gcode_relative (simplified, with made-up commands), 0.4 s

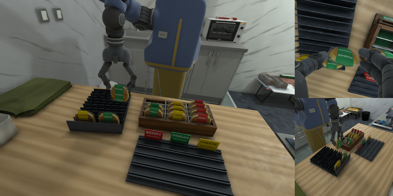R 689 -118 190, 0 0 -100, -37 93 0, 71, tips 0 -48 177, 15 42 178, -15 49 178. Base. Camera 1167 160 503, -79 -23 -57, -31 95 5

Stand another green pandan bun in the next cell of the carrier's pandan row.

G91 G1 X-46.9 Y89.9 Z14.9 A-0.1 B0.1 C-2.3 S54.2
M100 (thumb) 0.0 3.6 -0.1
M100 (index) 0.0 -2.2 0.2
M100 (middle) 0.0 -1.6 -0.4
